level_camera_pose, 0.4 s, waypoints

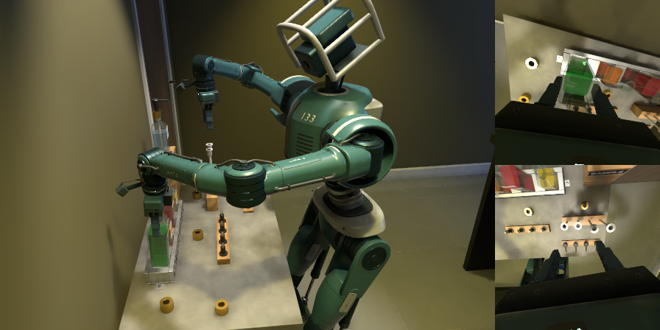R -161 487 1335, 0 100 0, -25 0 97, 68. L -277 636 915, -9 99 7, -8 -8 99, 56. Base. Camera 821, -2 45 90, 100 3 0
R460622584500600500475500597068 L431659479491599507492492599056 B500500500

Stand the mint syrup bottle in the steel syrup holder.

L430660480496600504492496600045
